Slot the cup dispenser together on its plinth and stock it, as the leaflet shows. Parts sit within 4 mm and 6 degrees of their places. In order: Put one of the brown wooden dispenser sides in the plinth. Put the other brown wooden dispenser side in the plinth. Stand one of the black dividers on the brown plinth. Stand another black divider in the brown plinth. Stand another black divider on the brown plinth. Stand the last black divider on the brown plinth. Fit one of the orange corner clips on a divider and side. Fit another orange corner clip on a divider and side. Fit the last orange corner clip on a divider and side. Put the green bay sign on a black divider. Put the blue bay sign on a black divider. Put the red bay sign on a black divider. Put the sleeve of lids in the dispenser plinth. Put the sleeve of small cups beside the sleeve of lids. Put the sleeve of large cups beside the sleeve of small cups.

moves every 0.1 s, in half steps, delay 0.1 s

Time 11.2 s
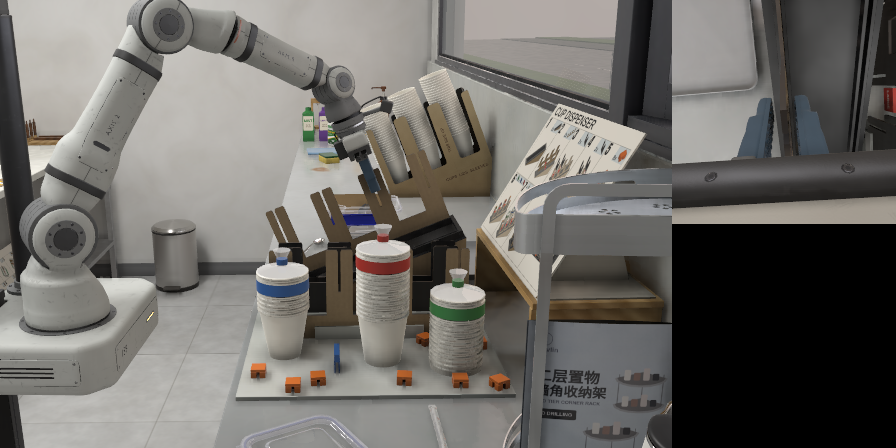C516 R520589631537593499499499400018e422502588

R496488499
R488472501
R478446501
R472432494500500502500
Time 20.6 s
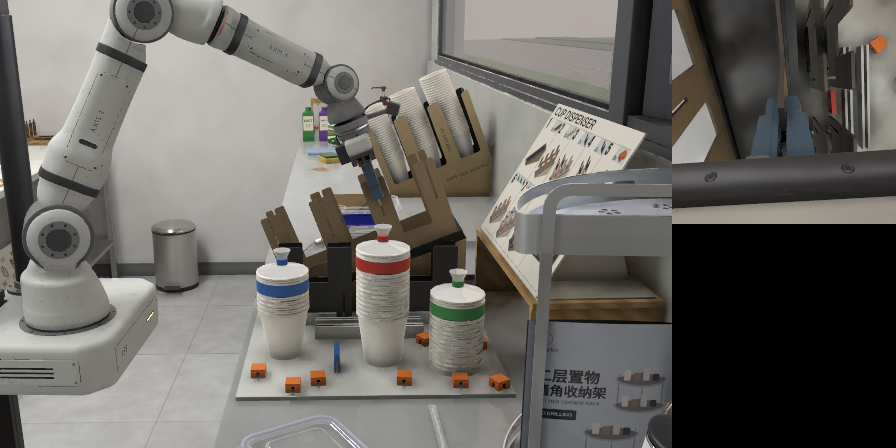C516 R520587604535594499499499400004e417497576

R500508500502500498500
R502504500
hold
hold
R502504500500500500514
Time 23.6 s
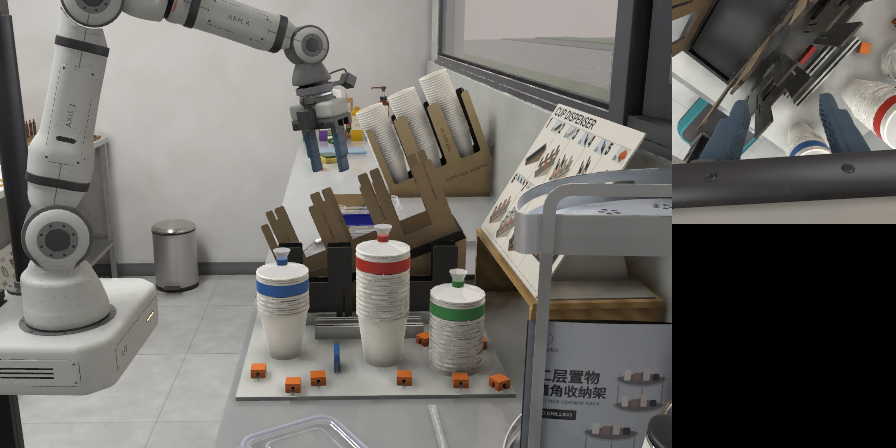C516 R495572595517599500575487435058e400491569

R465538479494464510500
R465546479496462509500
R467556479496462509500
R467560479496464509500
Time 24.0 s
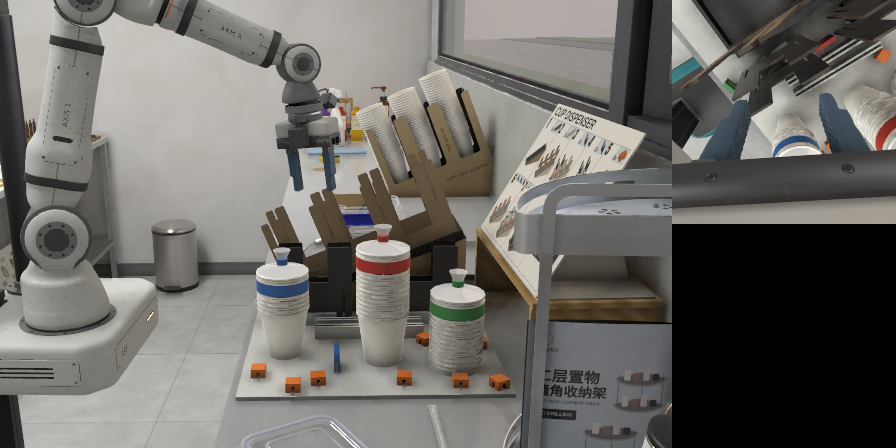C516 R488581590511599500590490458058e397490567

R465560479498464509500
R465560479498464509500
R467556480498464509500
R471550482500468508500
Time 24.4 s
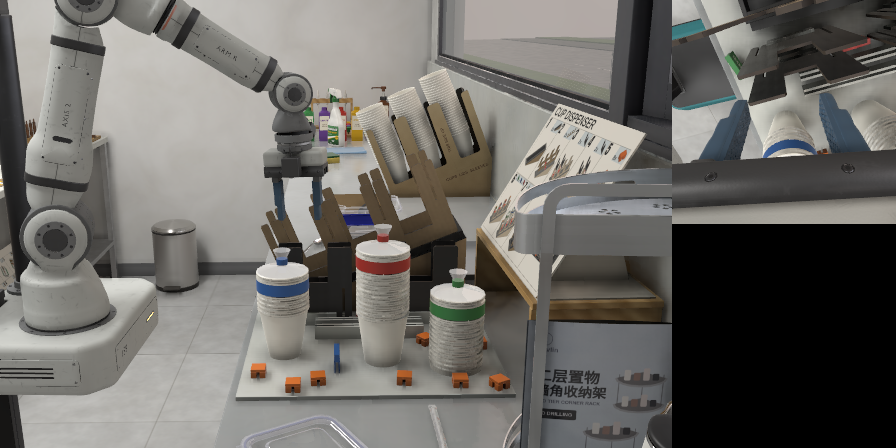C516 R480594586504600500599496484058e398490567

R479536486499478506500
R486524491501486504500
hold
R498504498500498500500
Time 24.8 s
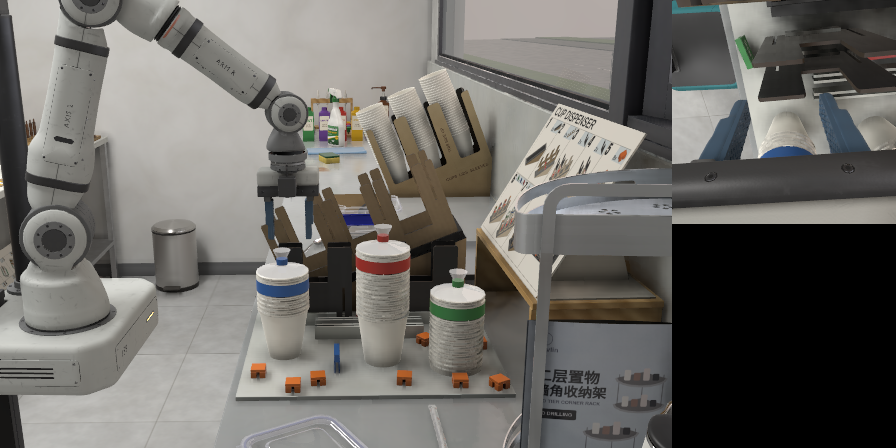C516 R476601583500600501600500499058e400491567

R500500500
hold
hold
hold
R500510500
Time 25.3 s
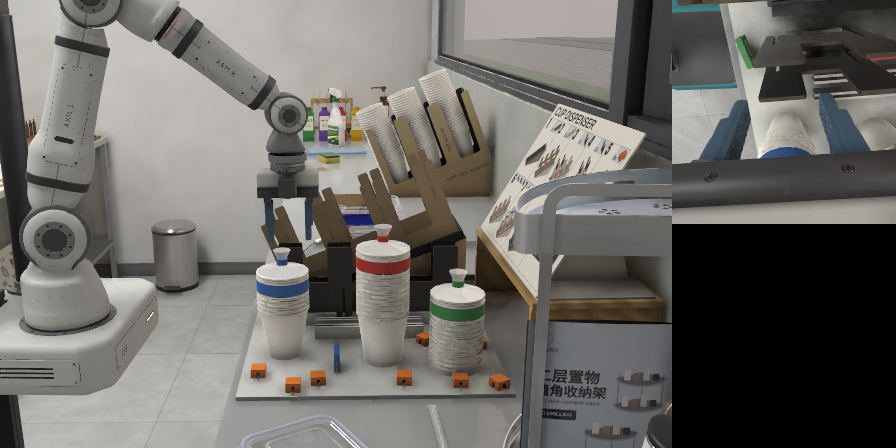C516 R476601583500600500600500499058e400491567

R498524500
R498540500
R498548500
R498544500
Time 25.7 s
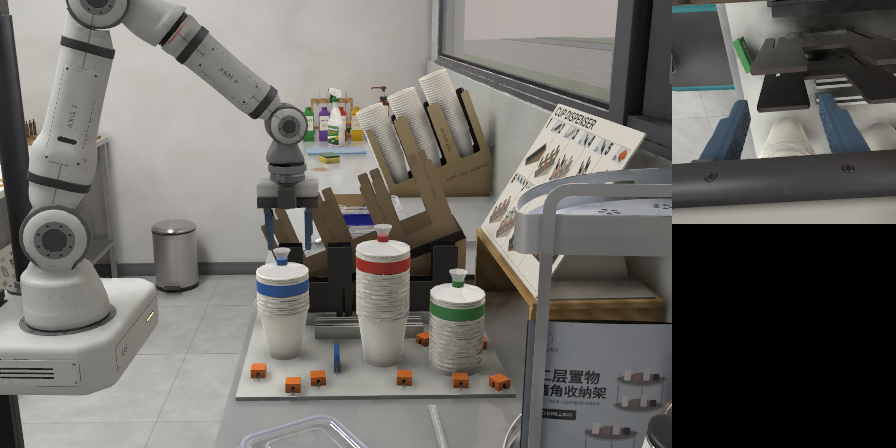C516 R476607583500600500600500499058e403491567

R498532500
R500516500
hold
hold
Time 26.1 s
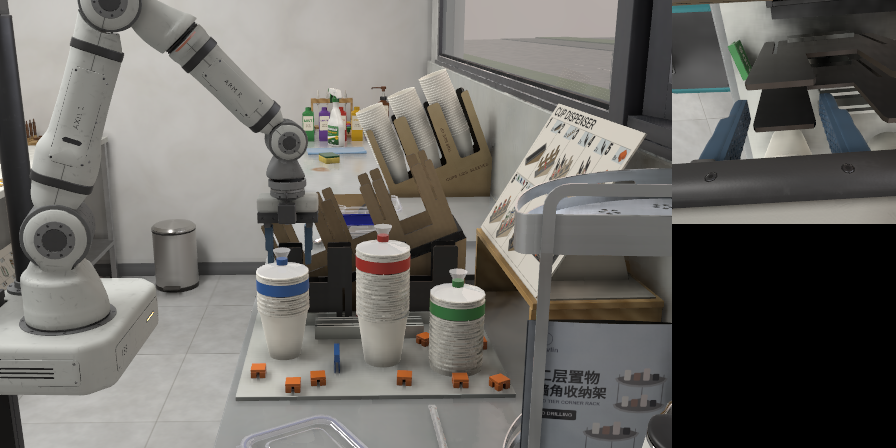C516 R476613583500600500600500499058e407493568

R500498500500500500460
R500498500500500500460
R500500500500500500460
R500500500500500500460
R500500500500500500460
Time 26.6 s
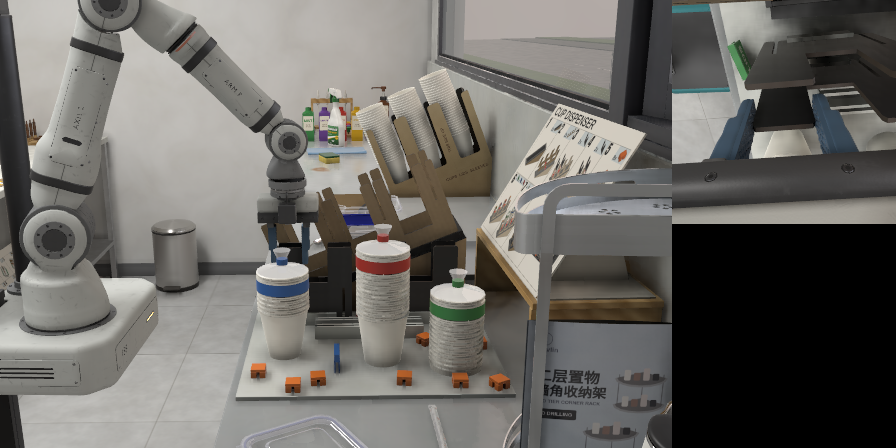C516 R476613583500600500600500499046e407493568

R500500500500500500490
R500500500500500500490
R500500500500500500490
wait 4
R500486500
R500472500
R500454500500504500500
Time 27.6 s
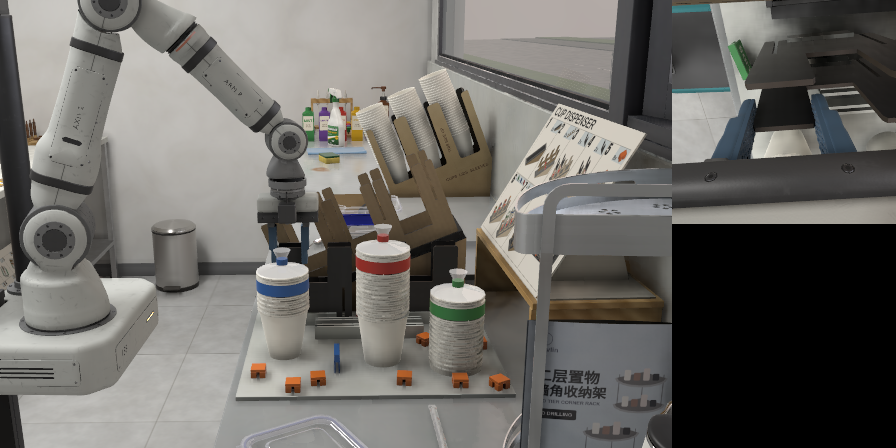C516 R476612583500600500600500499045e407493568

R500442498500510498500
R500428498501522496500
R500422500500532492500
R500418500500536492500
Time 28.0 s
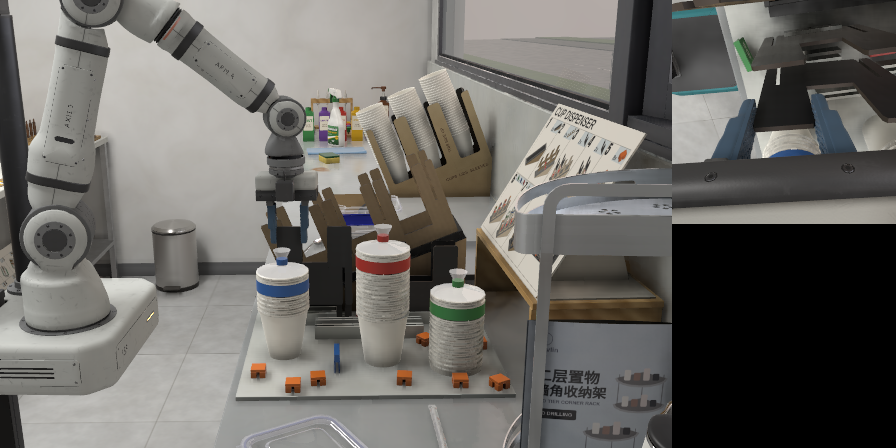C516 R476600583502600501600498491045e399490566

R500416500502536491500
R502414500502536491500
R502416500502536491500
R502418502504538491500
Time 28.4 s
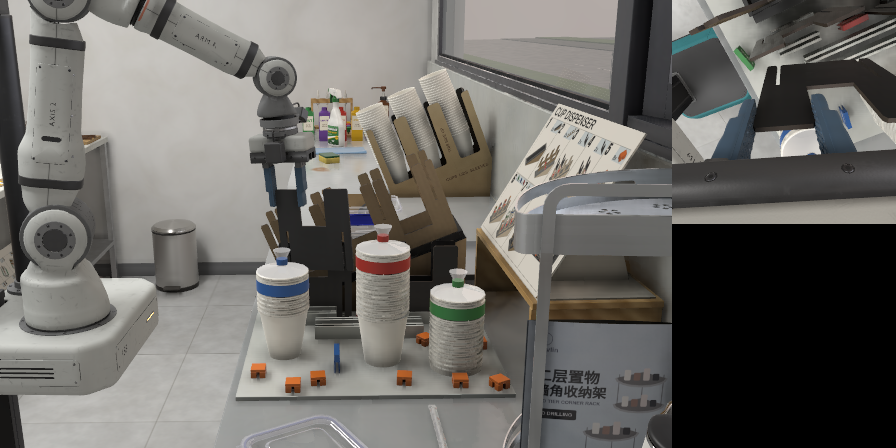C516 R476582583509600500593492465045e387488564

R501420504504538491500
R494424511505536493500
R490432521507536492500
R484442532506536490500
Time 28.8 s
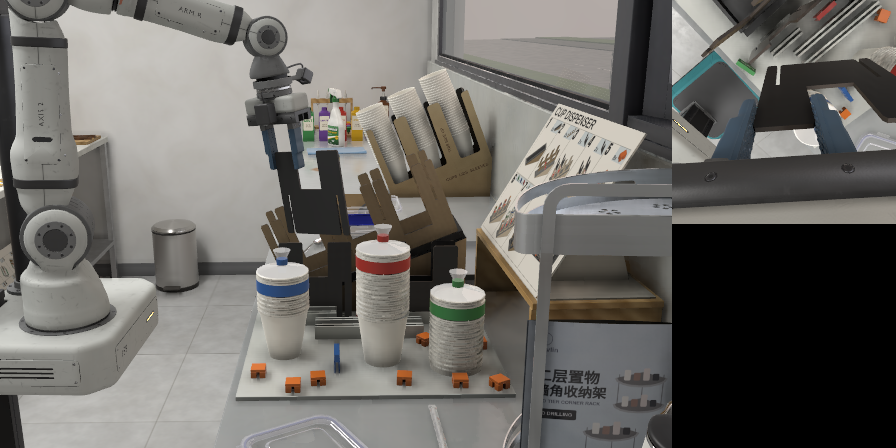C516 R476565584515599500580488441045e379488562

R478450541506536490500
R471460553507536492500
R466470562509536492500
R464482569510536490500
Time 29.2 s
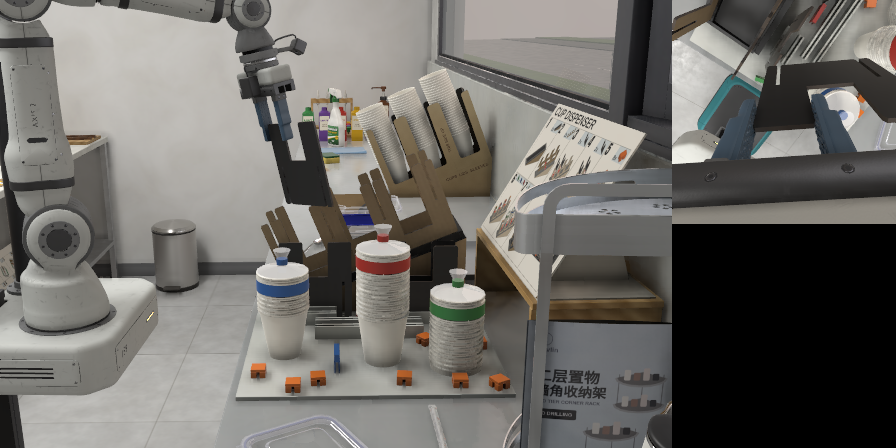C516 R472554593521598499560486421045e373488560

R460494572510536490500
R460506572510536492500
R462520572510536492500
R464534571512536491500
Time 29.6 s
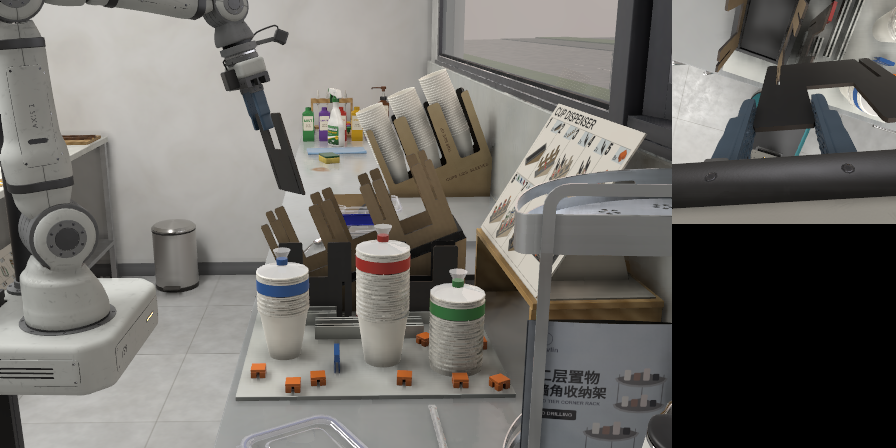C516 R464553608528596499536489407045e370488557

R462544572512536491500
R463546567513532493500
R468542562513528493500
R477530544509522494500
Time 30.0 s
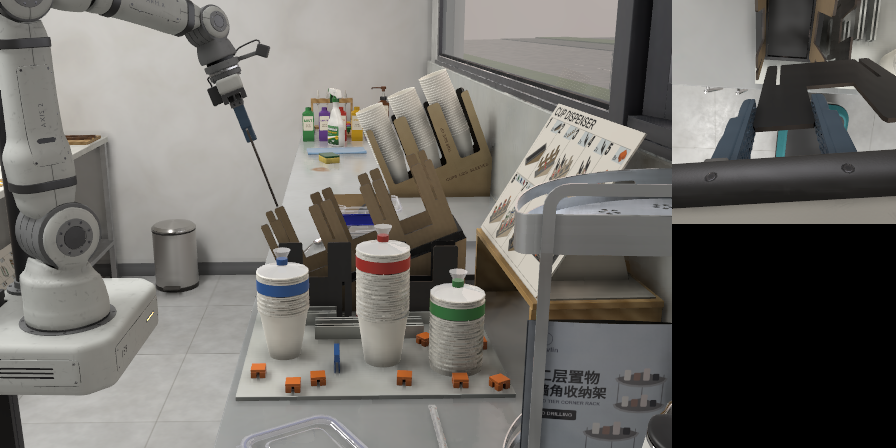C516 R456561623534594499511495401045e373488557

R485520528505514497500
R493510514504506499500
hold
hold
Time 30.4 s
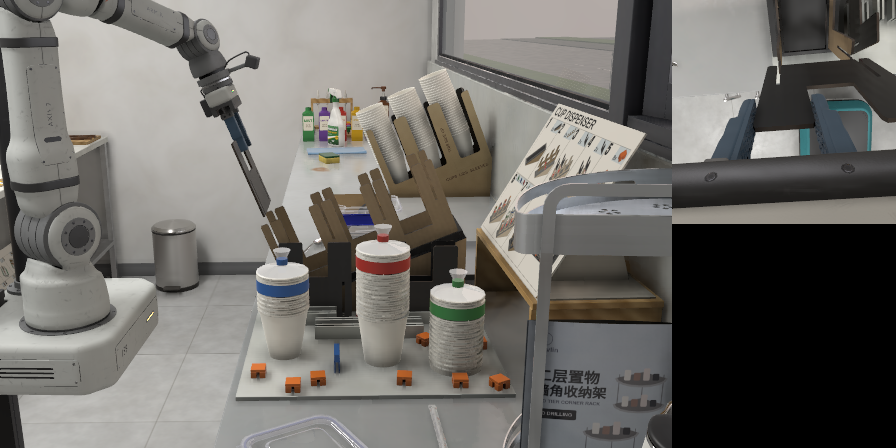C516 R453566630537593499499500400045e376488559

hold
R506508499
R510516498
R512524499
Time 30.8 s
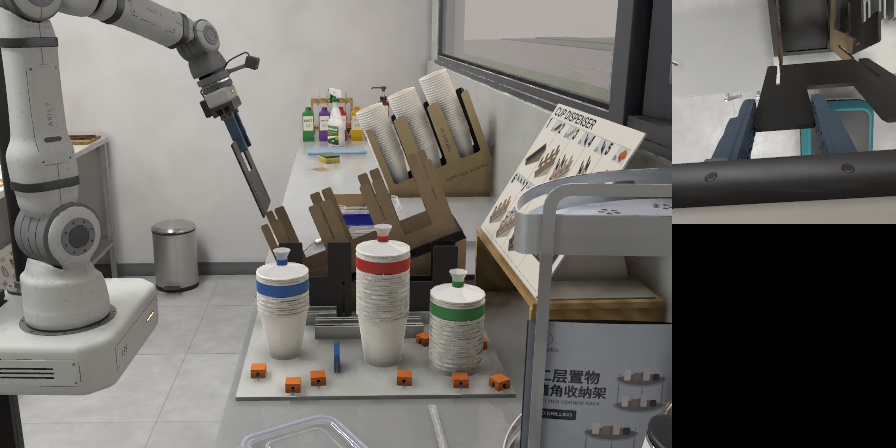C516 R453566630537593500499500400045e376488559

R512528499
R515534501
R518540500
R520550500
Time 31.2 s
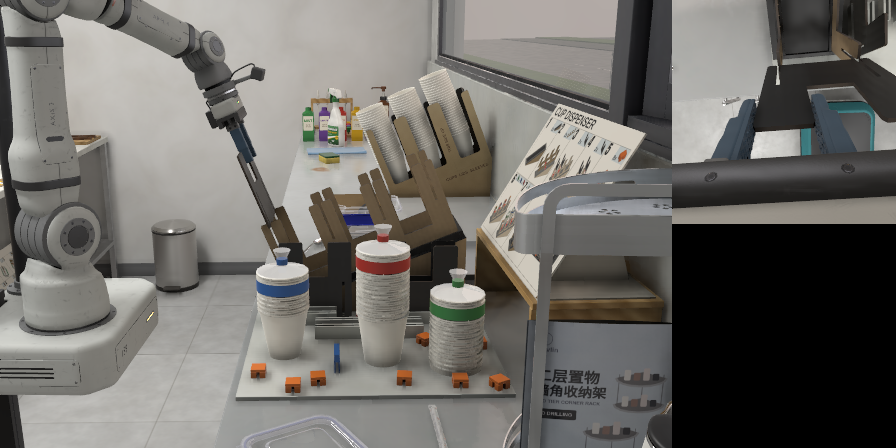C516 R455572630537593500499500400045e378488562

R522556499
R522554499
R520550500
R518546500
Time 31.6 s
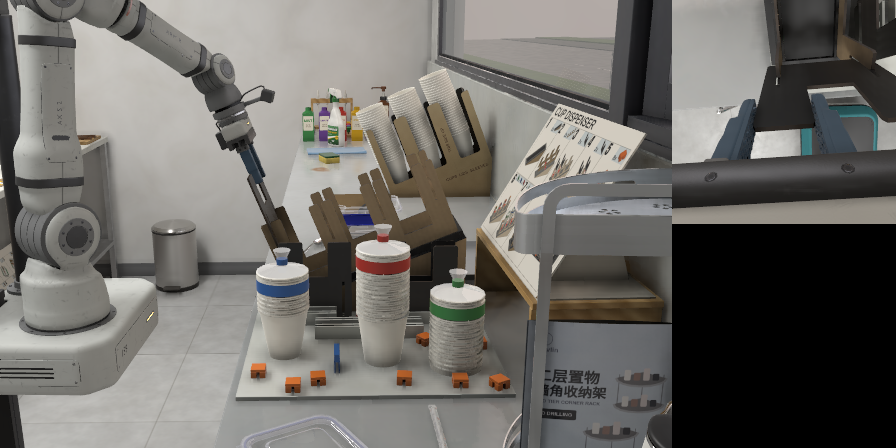C516 R460584630536593500499500400045e383488567

R518544500
R522550499
R525556501
R525556501
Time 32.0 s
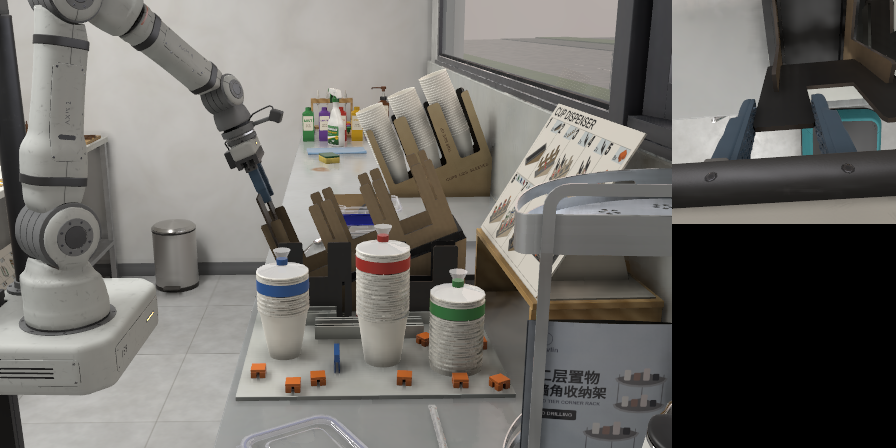C516 R464594630536593500499500400045e388489573

R522550499500500498500
R516536501
R513524501
hold
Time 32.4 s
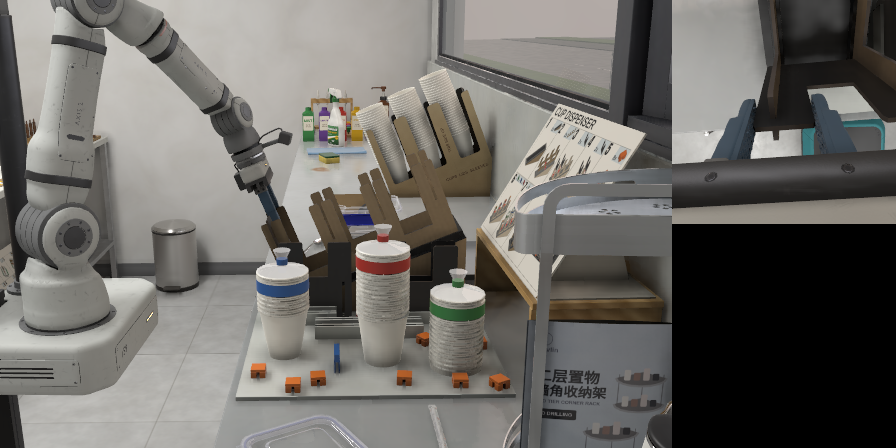C516 R468605630537593499499500400045e395491579

R504502499
hold
hold
R504504501500500500513
hold
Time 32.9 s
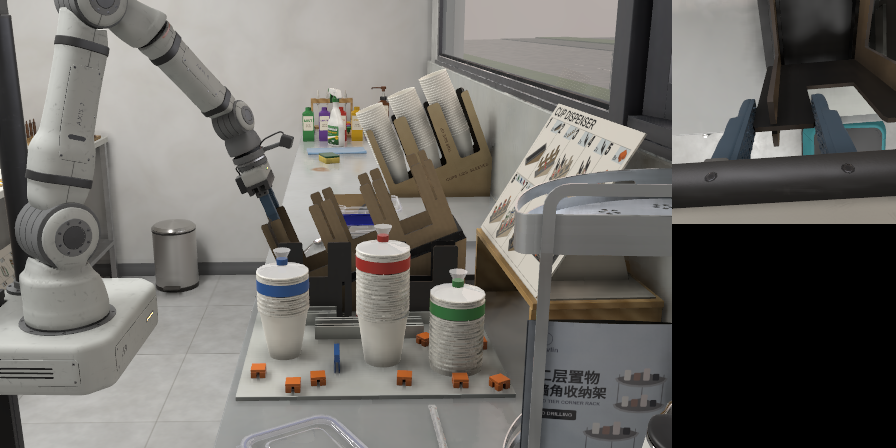C516 R468606629537593500499500400045e396491580

hold
hold
hold
hold
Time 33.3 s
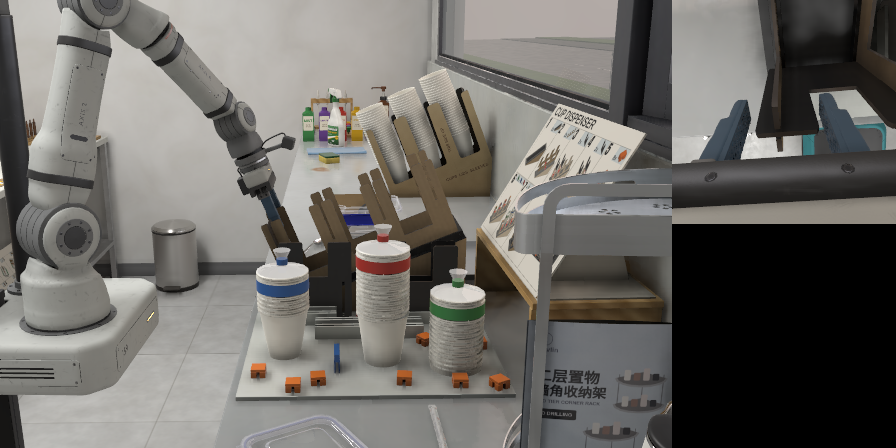C516 R469606630537593500499500400058e396492580

hold
hold
R494486499
R487472499
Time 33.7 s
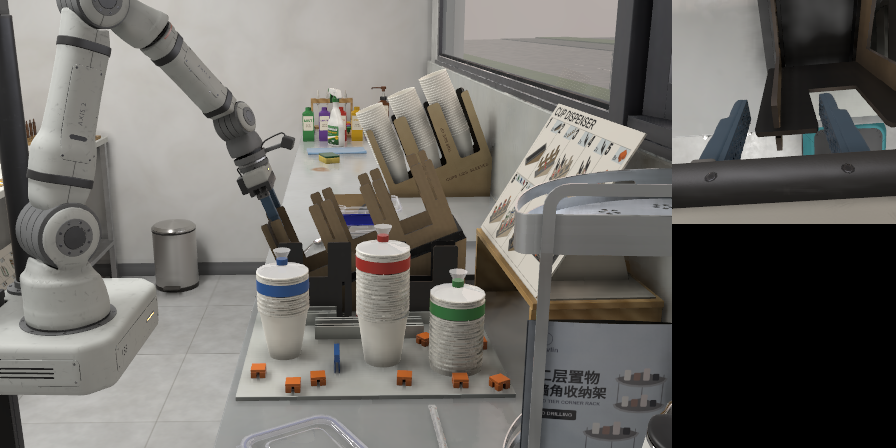C516 R469606630537593500499500400058e396491580

R480450500498496500500
R473434500497490503500
R469428500493480506500
R471432498488470509500
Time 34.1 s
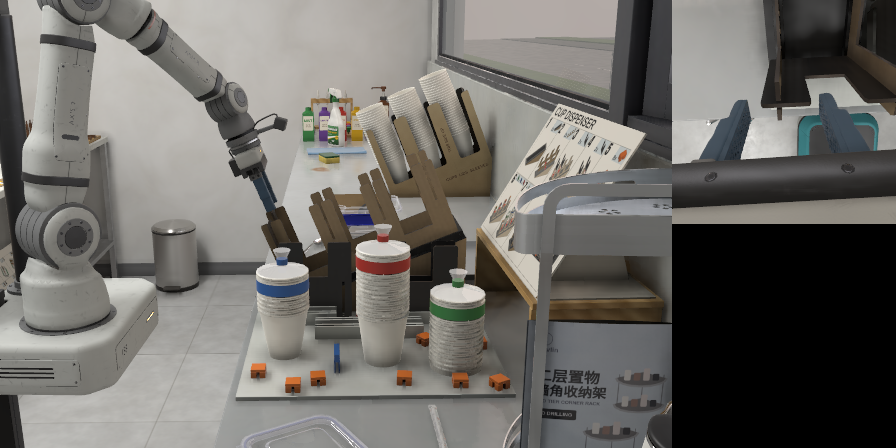C516 R464595630536593500505498400058e390490575

R475434497488466509500
R480438492488464511500
R488440482488464511500
R498446472490464510500
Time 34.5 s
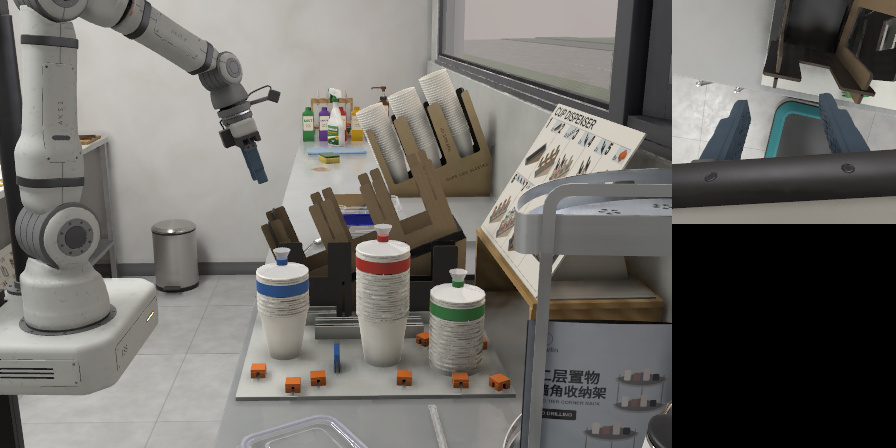C516 R459581628530596500530490405058e383488567

R510450461490466508500
R519454453490464508500
R527464445490464510500
R534476439492464510500
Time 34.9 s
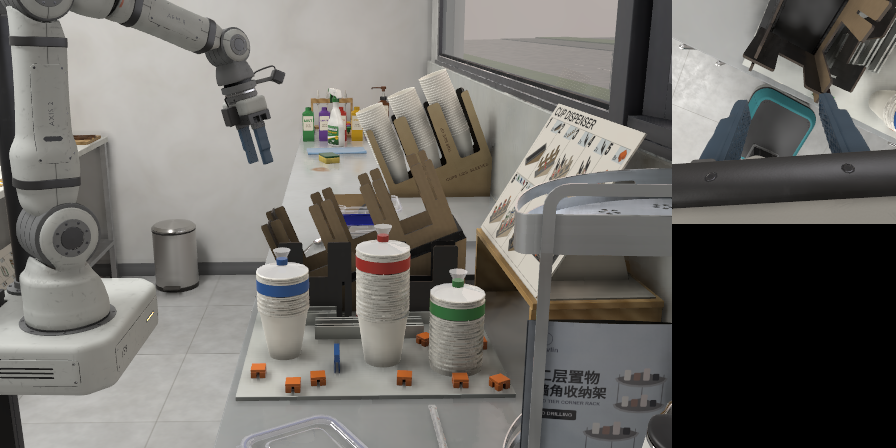C516 R462570620523597500554487417058e379488563

R535490435491464508500
R535502435491464508500
R534516438494464510500
R534530439494462510500
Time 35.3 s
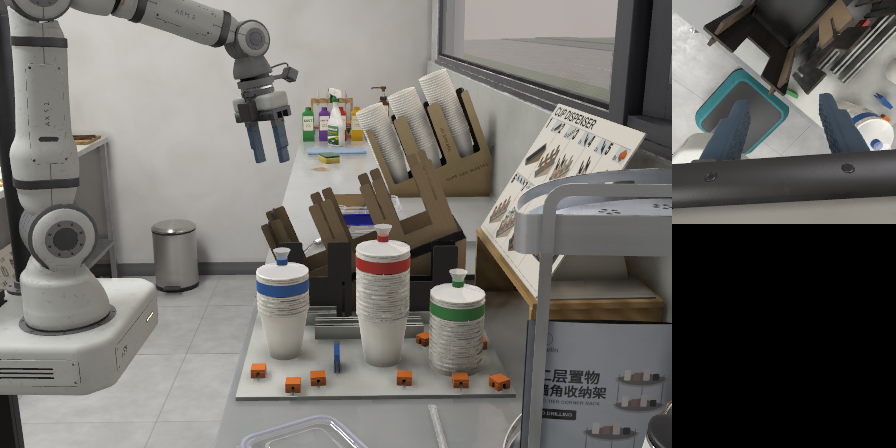C516 R469569606517599500575487435058e380488563

R531542444493462508500
R526550451493464508500
R520554461495464507500
R516560472496462509500
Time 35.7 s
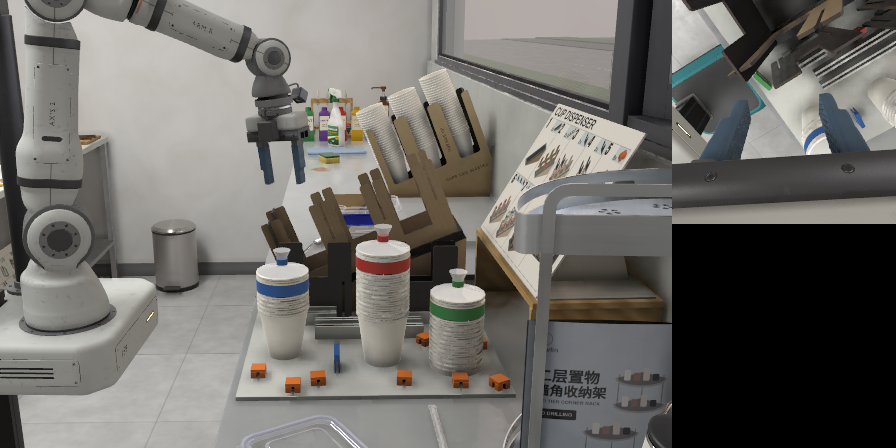C516 R475578595510600500590491458058e386488565

R508564482496462509500
R504568491498464509500
R499566496499466506500
R500560498499470506500
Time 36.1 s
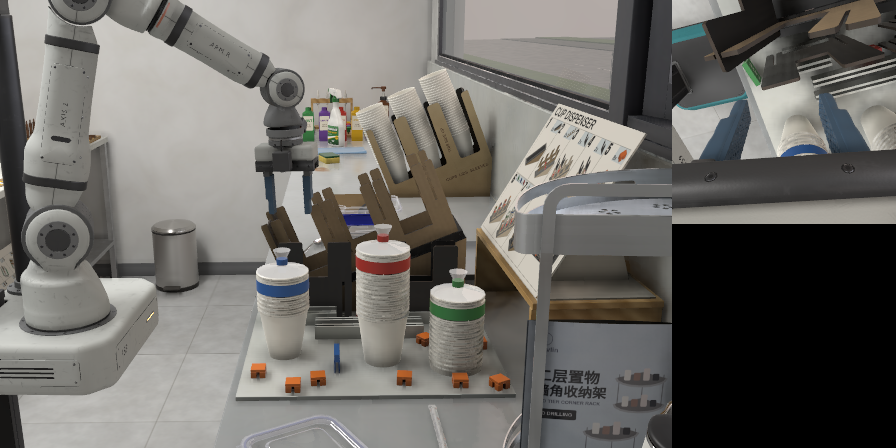C516 R477592592503600500599497484058e395490567

R498544500499478504500
R500528500500486502500
R498512500500494502500
hold
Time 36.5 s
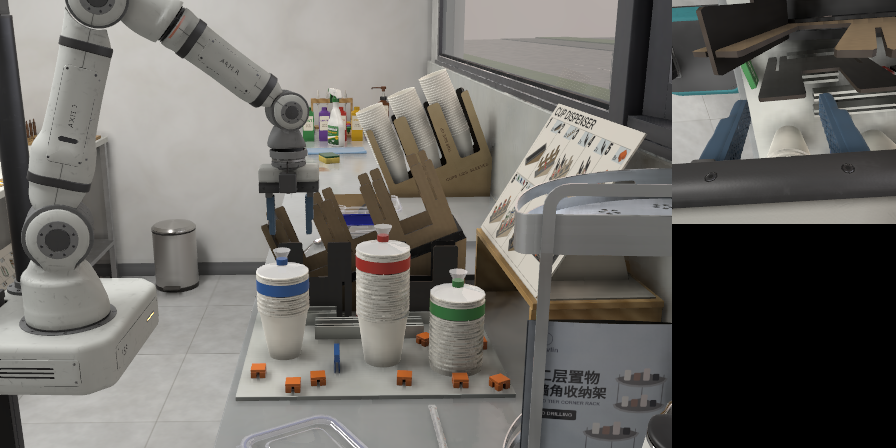C516 R476601591500600500600500499058e401491569

R500498500500500500500
hold
R500502500
R500512500
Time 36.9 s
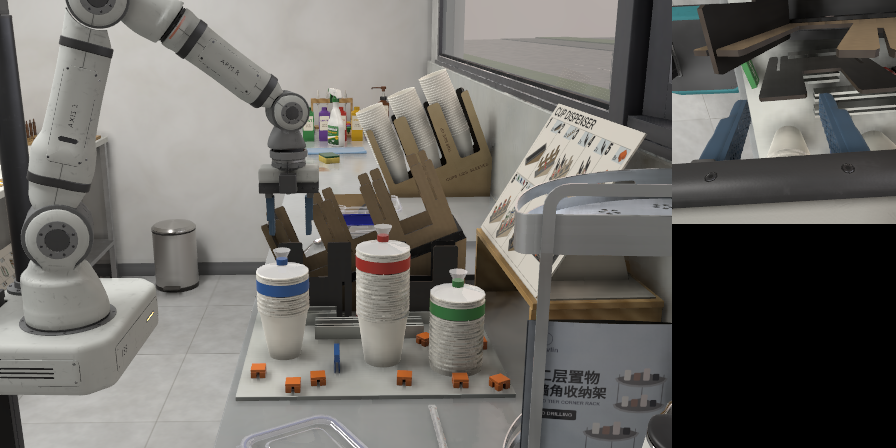C516 R476601591500600500600500499058e402491569

R500524500
R498538500
R498548500
R500544500
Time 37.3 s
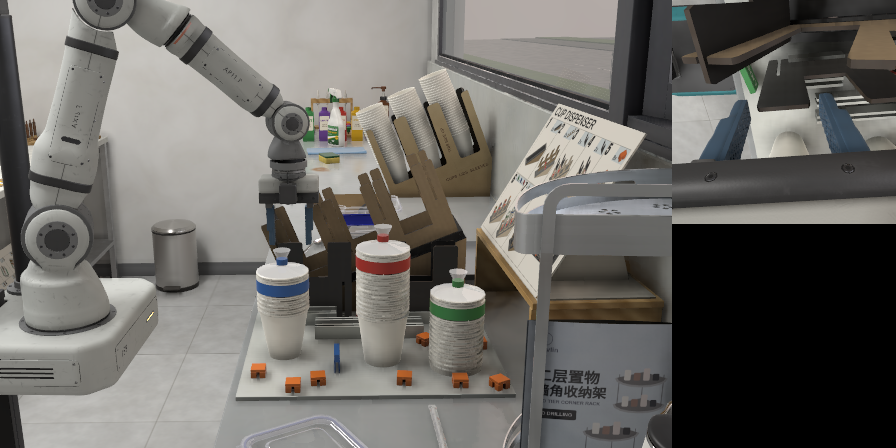C516 R476607591500600500600500499058e404492570

R500532500
R500516500
hold
hold
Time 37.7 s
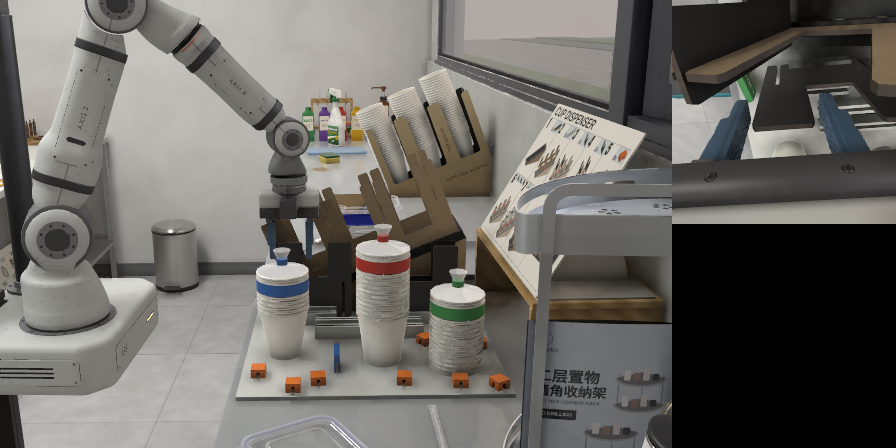C516 R476613591500600500600500499058e408493571

R500500500500500500460
R500500500500500500460
R500500500500500500460
R500498500500500500460
R500498500500500500490
